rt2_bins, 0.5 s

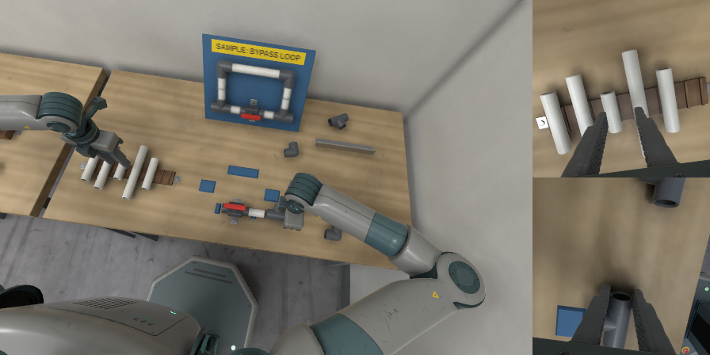R 434 -283 20, -1 0 -100, -100 -7 1, 32. L 474 280 76, 0 0 -100, 2 -100 0, 40. Base. Camera 232 -206 819, 37 2 -93, 21 -98 6

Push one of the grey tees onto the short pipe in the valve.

0 128 128 128 128 128 128 211 128 133 127 127 128 131 176 128 128 128
